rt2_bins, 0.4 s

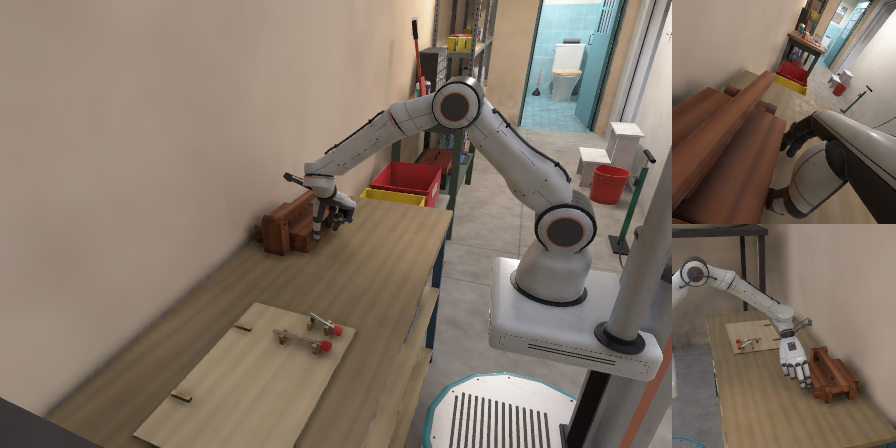R 713 -186 43, 19 -2 -98, -20 -98 -2, 70, tips 24 20 177, 35 111 178, 9 112 178, -14 57 94, -30 55 84. Base. Camera 258 953 710, 30 -83 -47, -94 -33 -3

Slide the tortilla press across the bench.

0 131 128 128 128 128 128 123 126 128 128 127 128 129 128 128 128 128 128 128 128 128 128 128 128 128
